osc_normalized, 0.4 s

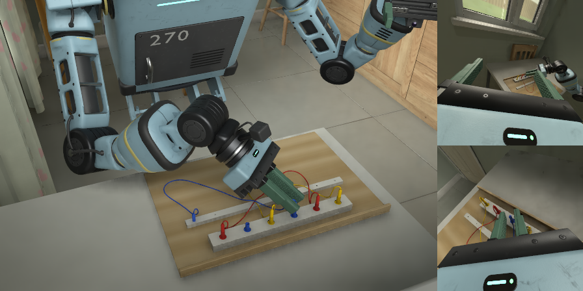R 593 29 817, 57 57 -59, 70 -71 -1, 18. L 437 369 1023, 81 -59 -7, -59 -81 2, 110. Camera 1063 -271 1354, -75 26 -61, 35 94 -2

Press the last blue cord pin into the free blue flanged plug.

[-0.133, -0.262, 0.169, 0.001, -0.003, -0.047, 0.35, 0.000, 0.000, 0.000, 0.000, 0.000, 0.000, -1.00]
